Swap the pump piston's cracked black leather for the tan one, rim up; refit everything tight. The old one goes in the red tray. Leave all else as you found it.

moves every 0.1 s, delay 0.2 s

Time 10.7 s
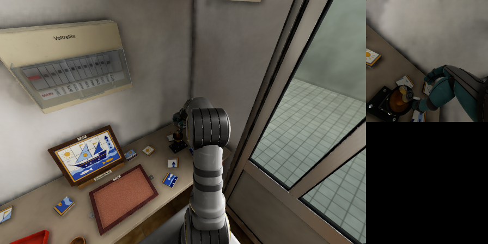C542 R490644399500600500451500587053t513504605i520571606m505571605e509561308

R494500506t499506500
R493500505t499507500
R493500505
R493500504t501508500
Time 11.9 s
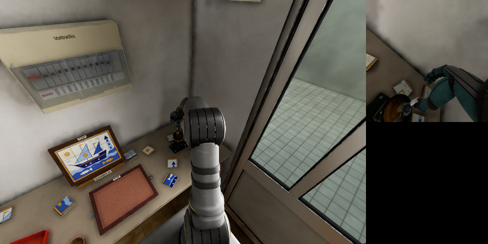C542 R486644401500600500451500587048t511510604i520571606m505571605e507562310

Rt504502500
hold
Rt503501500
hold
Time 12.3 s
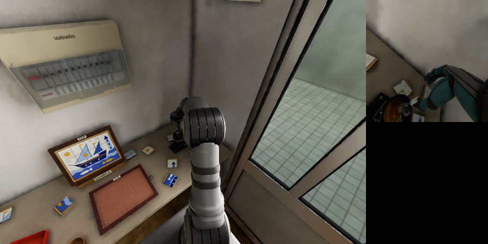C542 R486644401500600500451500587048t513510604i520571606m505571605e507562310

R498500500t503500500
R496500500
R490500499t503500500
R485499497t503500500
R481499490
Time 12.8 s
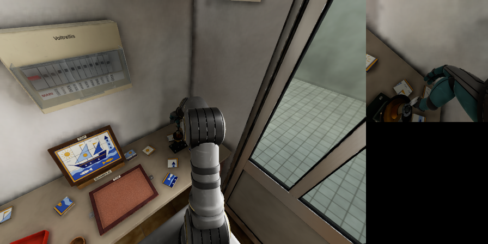C542 R486644401500600500451500587048t513509604i520571606m505571605e507562310

R482499480t504500500
R491500472
R506501469
R522501477t504498500
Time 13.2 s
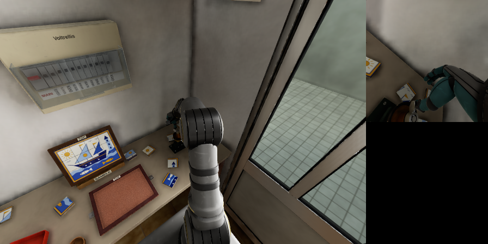C542 R480644397500600500451500587048t512510604i520571606m505571605e505560306

R533501490t502497500
R533500508t499497500
R527500523t496496500
R512500532t495497500
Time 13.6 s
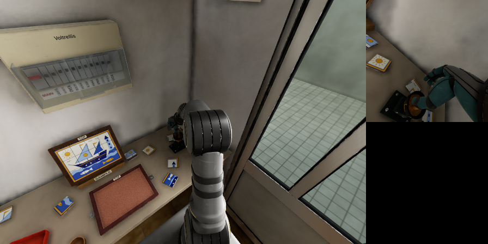C542 R487644391500600500451500587048t518510604i520571606m505571605e509558302

R496499534t494499500
R480499526t493502500
R469499514t494504500
R467500498t496506500
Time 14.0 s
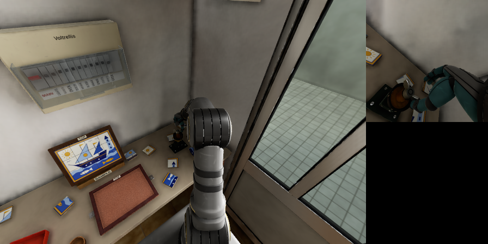C542 R490644400500600500451500587055t515503604i520571606m505571605e508562310

R471500482t500507501
R484500470t503507501
R499500465t505505501
R515500470t507502501
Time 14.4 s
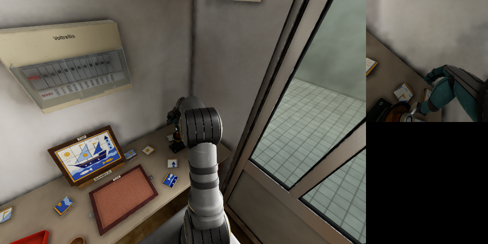C542 R481644401500600500451500587052t506506604i520571606m505571605e505562309

R528501480t507498500
R533502497t506496500
R531501514t503494500
R520500527t500494500
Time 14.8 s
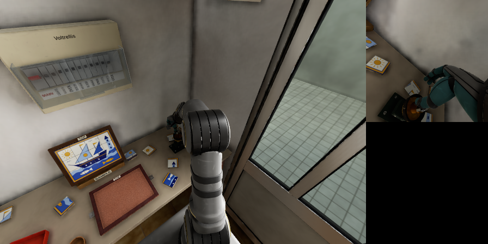C542 R484643391500600500451500587044t513514605i520571606m505571605e508558302

R505500534t497495500
R489500531t494498499
R474500522t494501499
R467499506t495505500
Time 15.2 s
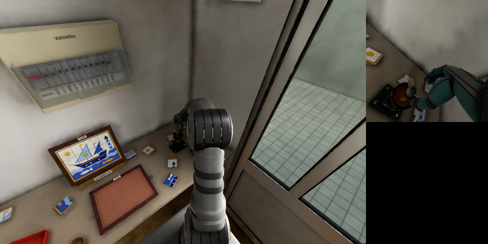C542 R491644398500600500451500587053t518505605i520571606m505571605e510560307

R467499490t497506500
R477500475t500507500
R490500466t503506500
R507500467t505503501
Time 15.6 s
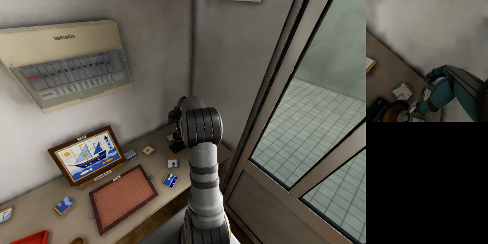C542 R481644401500600500451500587052t507506604i520571606m505571605e505561308

R522501473t507500501
R532502489t506497501
R534501505t504495500
R525500521t501495500
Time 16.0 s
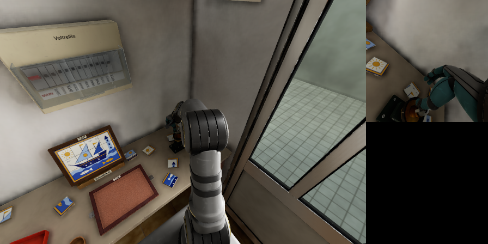C542 R482643392500600500451500587044t511514604i520571606m505571605e507558302

R513500532t499495500
R497500533t496496500
R481500528t495500500
R470499514t495503500
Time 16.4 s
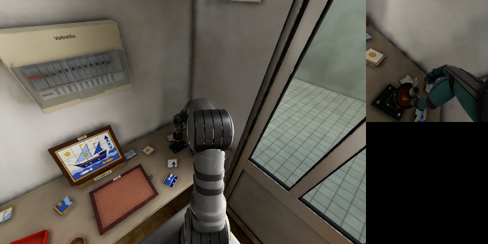C542 R491643398500600500451500587053t518505605i520571606m505571605e509561308

R466499498t496506500
R472499482t499507500
R483500470
R499500467t504505501
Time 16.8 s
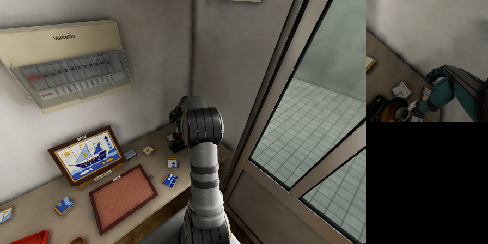C542 R482643401500600500451500587053t509505604i520571606m505571605e505562309

R514500469t506502501
R527501481t506499501
R534501496t504497500
R530501514t501497500
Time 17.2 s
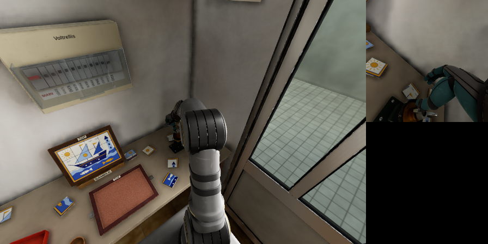C542 R483643391500600500451500587046t512511605i520571606m505571605e508557302

R520500527t499497500
R503500533
R487500531
R474500520500500500500
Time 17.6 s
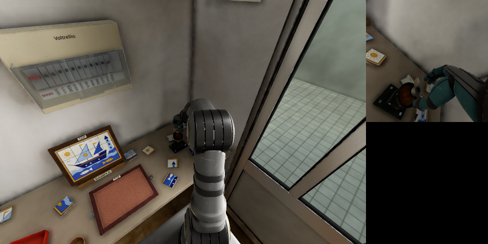C542 R491643395500600500451500587049t514509605i520571606m505571605e510559305

R467499506
R469499490
R477499476
R492499468
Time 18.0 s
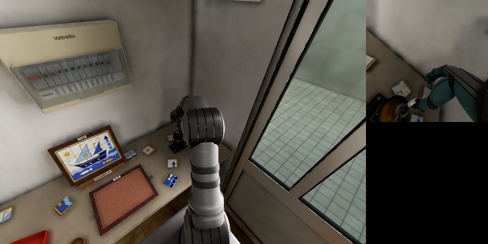C542 R483643402500600500451500587050t513508605i520571606m505571605e505562310

R508499467
R523500477
R532500490
R531500505
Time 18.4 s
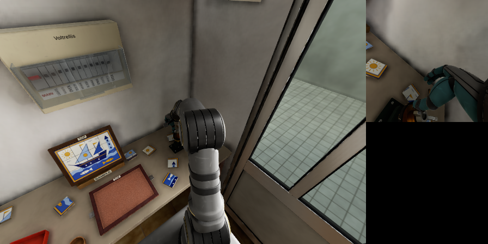C542 R480643393500600500451500587050t513508605i520571606m505571605e506559304

R522500515
R510500518
R502500516t500499500m500499500
R497500504t500505500i500496500m500495500
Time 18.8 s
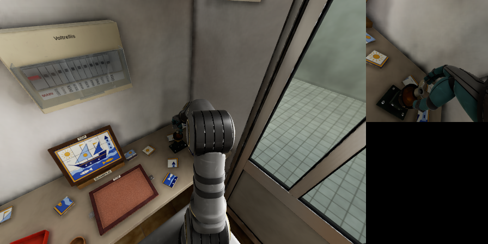C542 R491643393500600500451500587050t513508605i520571606m505571605e509559304

R496501491t500509500
R496501482i500496500m500495500
R497501481t500504500i500495500m500495500
R497501487t500504499i500497499m500497499
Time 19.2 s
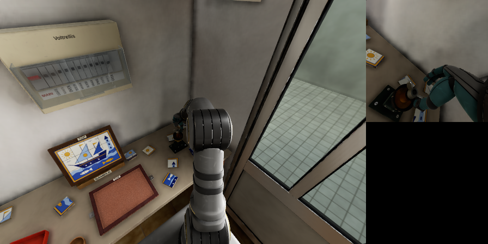C542 R490643394500600500451500587041t513513605i520567606m505566605e509558303

R499501493t501516496i500490498m500491498
Rt500505499i500497500m500498500
Rt501513497i500493499m500493499
Rt500492502i500503501m500503501
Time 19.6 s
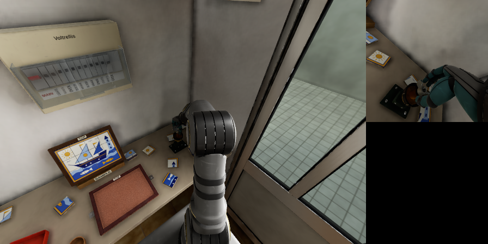C542 R489643389500600500451500587024t513523603i520560604m505560604e509557301

hold
Rt499489502
Rt499495500
Rt500498500m500501500
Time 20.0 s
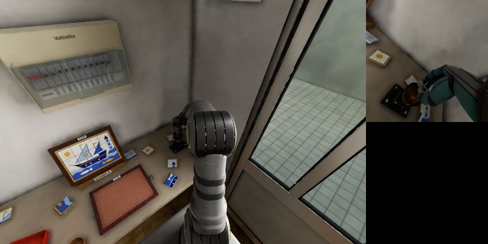C542 R489643389500600500451500587029t513519605i520561605m505561605e509557301

hold
R499500501500503500500
R499500501500509500500
R499500500500514500500
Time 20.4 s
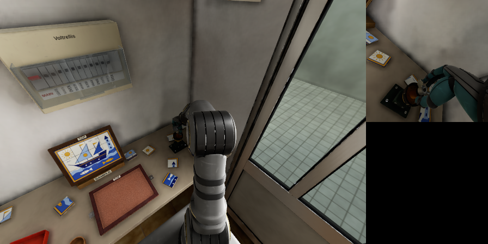C542 R489643389500600500451500587033t513516605i520562605m505562605e509557301

R500499500500516500500
R500500500500513500500
hold
hold
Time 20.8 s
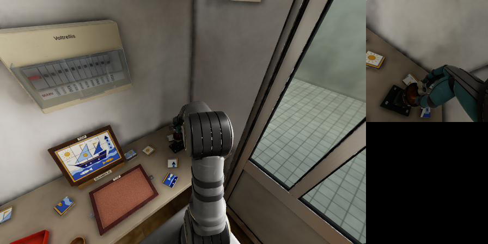C542 R489643389500600500467500594033t513516605i520562605m505562605e507556299

Rt500502500i500499500
Rt500506500i500495500m500495500
Rt500506500
Rt500506500i500495500m500495500
Rt500505500i500495500m500495500
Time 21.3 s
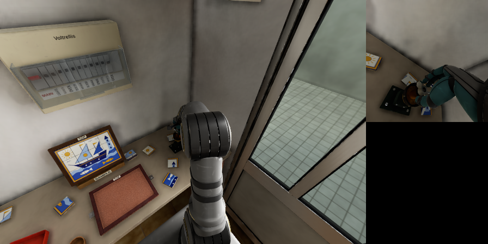C542 R489644389500600500469500595028t513519605i520559605m505560605e506556299

Rt500505500i500495500m500495500
Rt500504500i500494500m500495500
Rt500505500i500494500m500495500
Rt500500499i500494500m500495500
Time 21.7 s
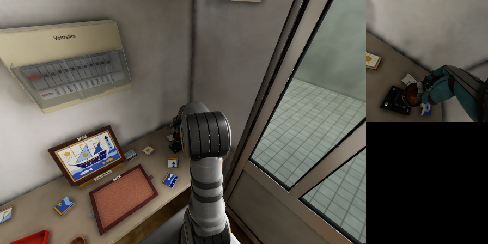C542 R489644389500600500469500595017t513524605i520554606m505554605e506556299

Rt500504499i500498499m500499499
Rt500509497i499498498m500498498
Rt501511497i499498498m500498498
hold
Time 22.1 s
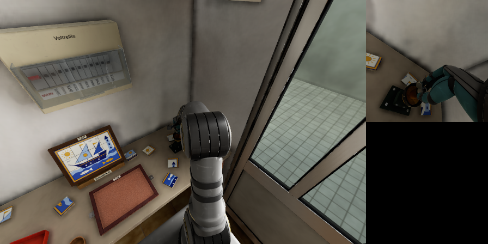C542 R489643389500600500469500595013t513525605i520550606m505551605e506556298

Ri500496499m500496499
hold
hold
R500499501500499500500
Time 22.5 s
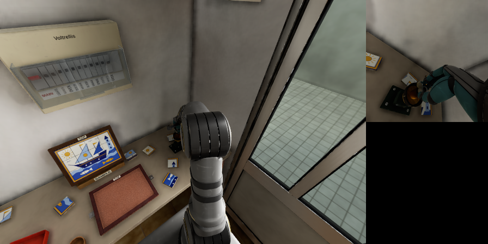C542 R489644389500600500469500595012t513527604i520551605m506552605e506556299

R500499501500496500500
R500499500500491500500
R500499500500487500500
R500497501500483500500
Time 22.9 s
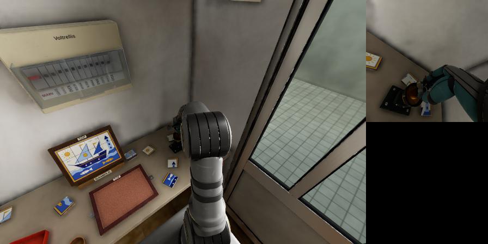C542 R489643389500600500467500594012t513527604i520550605m506552605e507556299

R500493501500483500500
R500489501500483500500
R500487500500486500500
R500489500500489500500
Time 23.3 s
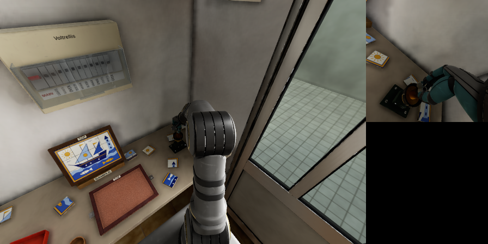C542 R489642389500600500449500586012t513527604i520550605m506552605e510557300

R500493500500493500500
hold
hold
hold
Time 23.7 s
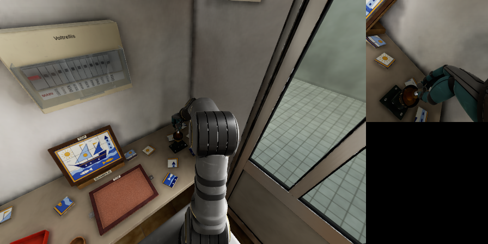C542 R489639389500600500439500579012t513527604i520550605m506552605e511557300

hold
R495499497
R490499493499499501500
R479499485499498500500
R470500478500496500500
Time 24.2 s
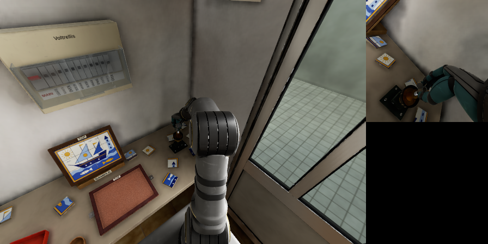C542 R488638388500600500438500579012t513527604i520550605m506552605e510557300

R460503471500495500500
R456508467500494500500
R458520468499493500500t502508498m499495498
R463532473500493500500
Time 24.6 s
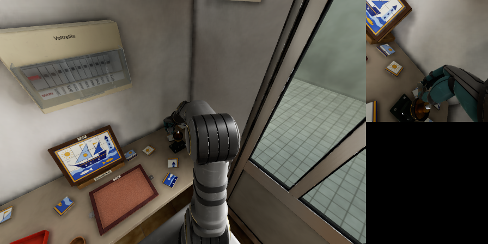C542 R478639381500600500435500576012t513527604i520550605m506552605e509555296

R474546481500493500500
R484554489500494500500
R494558495500495500500
R498556498500495500500
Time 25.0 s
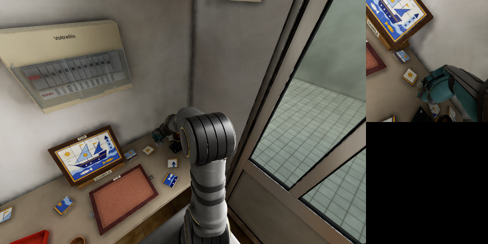C542 R465651372500600500429500570012t514527604i520550605m505551605e507555296

R500547500500496500500e524524541
R500536500e528524534
R500523500500498500500e527521524
R500514500
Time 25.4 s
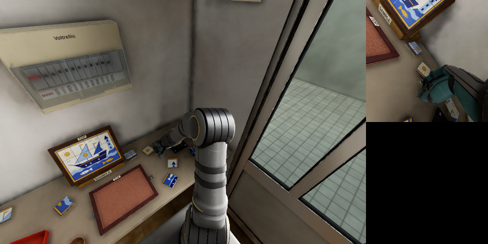C542 R464671371500600500425500566012t514527604i520550605m505551605e514565313

hold
Rt500506498i499497499m500497498
Rt500502500i500499500m500499500
Rt500499500i500501500m500501500
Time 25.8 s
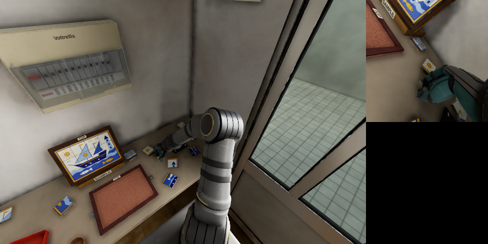C542 R464674371500600500424500565012t514527604i520550605m505551605e520568317

Rt500499500i500502500m500502500
Rt500498500i500502500m500502500
Rt500498500i500503500m500503500
Rt500495500i500506500m500506500
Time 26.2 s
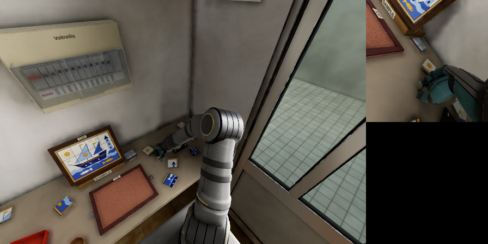C542 R464674371500600500424500565015t514525605i520552605m505553605e520568317

Rt500492500i500509500m500508500
Rt499493500
Rt499496500
hold
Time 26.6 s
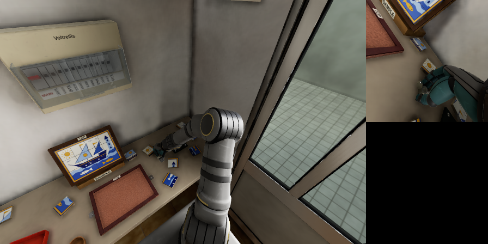C542 R464674371500600500424500565030t513518605i520560605m505560605e520568318

Rm500501500
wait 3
R501494500e487492493
R501486500e476484485
R500476501e469478476
R499469501500502500500t500499500i500502500m500501500e472479471
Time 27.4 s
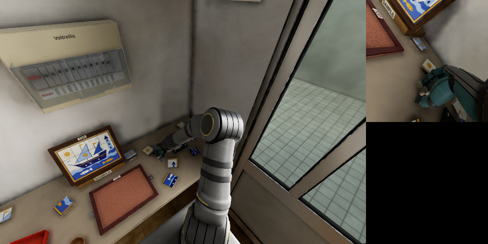C542 R464674371500600500424501565033t513516605i520562605m505562605e519568317

R499459501500504500500e475478463
R500451500500507500500m500501500
R503442502500510500500t500499500
R509439506500512501500
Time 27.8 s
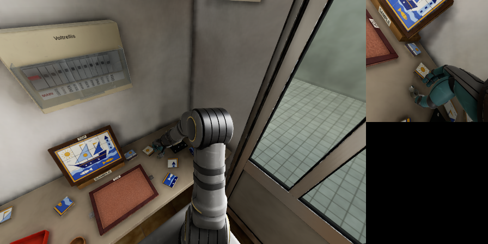C542 R464662371500600500426500567035t513516605i520563605m505563605e508558303

R521444516500514501500
R533456525500515500500
R544473534499514500500
R549487537499512500500
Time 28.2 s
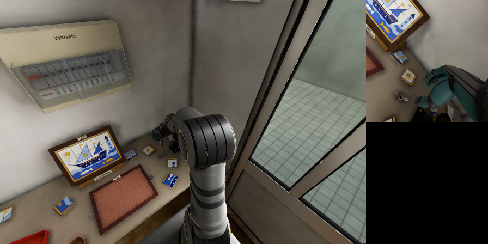C542 R469642374499600500436499577036t513515605i520564605m505563605e507554292

R546500535500510500500
R537510528500508499500
R523522518
R512530509500503500500
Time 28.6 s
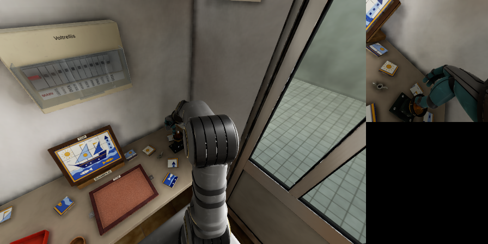C542 R483637385499600499447500585036t513515605i520564605m505563605e508555295

R504531503
R501525501
R500514501
hold
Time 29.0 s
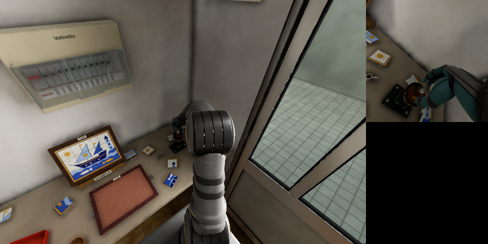C542 R489647389500600500451500587036t513515605i520564605m505563605e509558303

R500501500
Rt500503500i500497500m500497500
Rt500506500i500495500m500495500
R500500500
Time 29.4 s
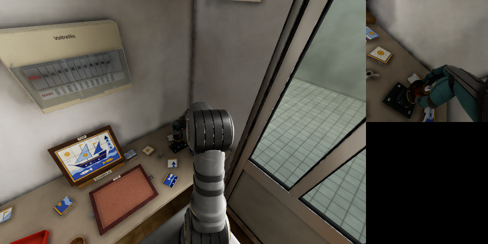C542 R489649389500600500451500587036t513515605i520564605m505563605e509558304

Rt500505500i500495500m500495500
Rt500505500i500495500m500495500
Rt500505500i500495500m500495500
Rt500504500i500495500m500495500
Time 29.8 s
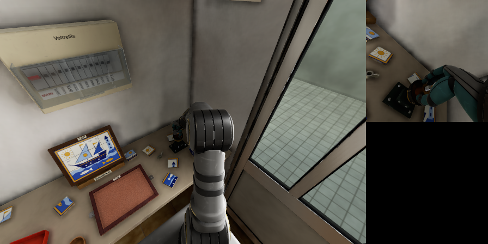C542 R489649389500600500451500587024t513521605i520558605m505557605e509558304

Rt500499500i500495500m501500500
Rt500501500i499498500m500499500
Rt500507498i499498499m500497499
Rt501513497i499497499m499495498
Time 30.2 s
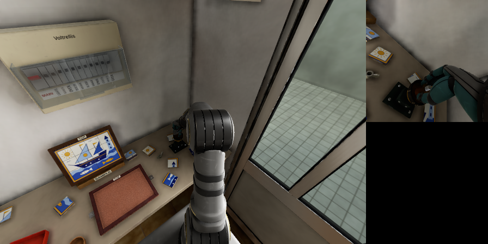C542 R489649389500600500451500587018t513523605i521553606m505555606e509558304

hold
Ri499495499m500495498
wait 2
R500495500i499495498
R500489500
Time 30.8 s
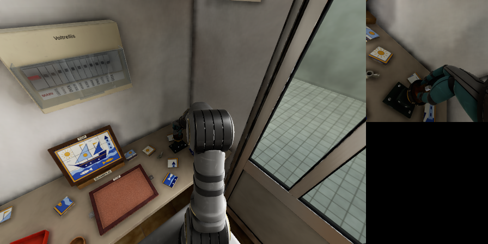C542 R489649389500600500451500587016t513525605i520553606m505554605e509558304

R500482501
R500477501
R499475501
R500474500t501512497i499494499m500494498
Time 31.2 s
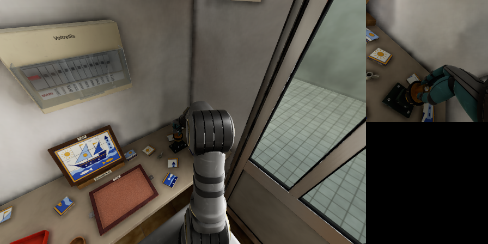C542 R489646389500600500451500587016t513525605i520553605m505554605e509557301

R499477500t501514495i499494498m500493497
R500482500i499493498
R500489501
hold
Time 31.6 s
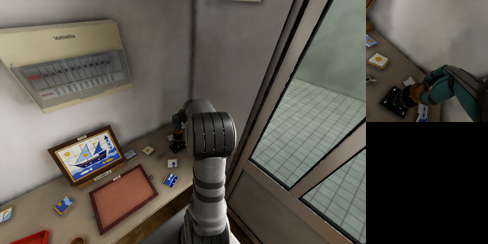C542 R489637389500600500451500587016t513525605i520553605m506554605e509556298

hold
hold
R494499502
R486499505
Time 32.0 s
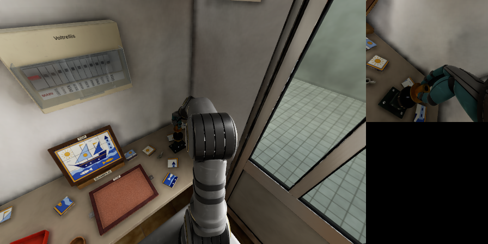C542 R489635389500600500451500587016t513525604i520553605m506554605e509556297

R470499509
R458501514
R449508516
R448519517
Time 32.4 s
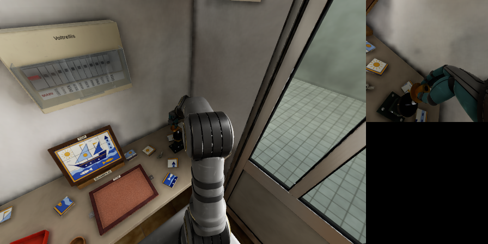C542 R483635391500600500451500587016t513525604i520553605m506554605e507556298

R458536513
R472551509
R486561504
R495563501
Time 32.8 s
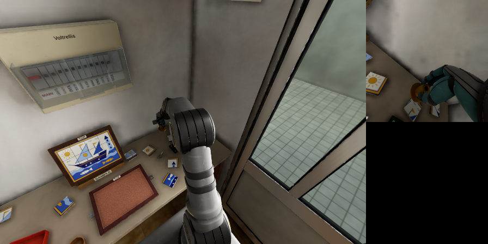C542 R466646397500600499451501587016t513525604i520553605m506554605e500562309

R500555500
R501544500
R501529500
R500518499
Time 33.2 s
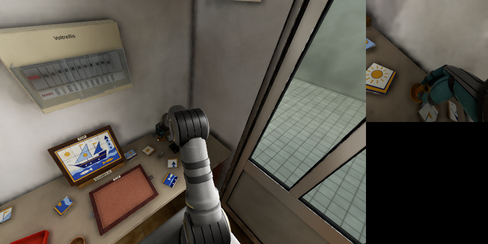C542 R464664397500600499451500587016t513525604i520553605m506554605e500568317

hold
Rt501510497i499495498m499494498
R500500500t500503499i500498499m500498499
Rt500499500i500501500m500501500
